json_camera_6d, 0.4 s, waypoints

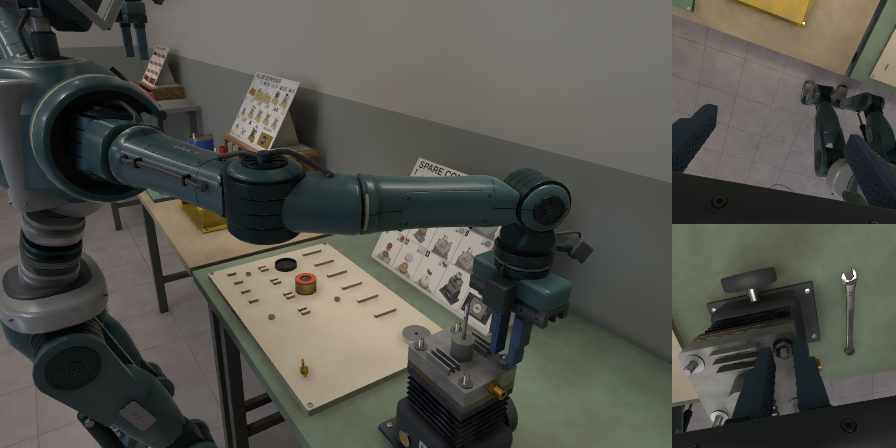R 223 163 626, 0 92 40, 54 34 -77, 17. L -516 -440 1237, 0 92 40, 60 32 -73, 110. Base. Camera 605, 0 -92 -40
{"right": {"position": [0.223, 0.163, 0.626], "rotation": [0.841, -0.214, 0.496, 0.541, 0.338, -0.770], "gripper": 0.017}, "left": {"position": [-0.516, -0.440, 1.237], "rotation": [0.797, -0.243, 0.553, 0.604, 0.321, -0.730], "gripper": 0.110}, "base": [0.000, 0.000, 0.000]}

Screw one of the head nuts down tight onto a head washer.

{"right": {"position": [0.223, 0.162, 0.625], "rotation": [0.115, -0.398, 0.910, 0.993, 0.048, -0.104], "gripper": 0.017}, "left": {"position": [-0.516, -0.441, 1.236], "rotation": [0.797, -0.243, 0.553, 0.604, 0.321, -0.730], "gripper": 0.110}, "base": [0.000, 0.000, 0.000]}
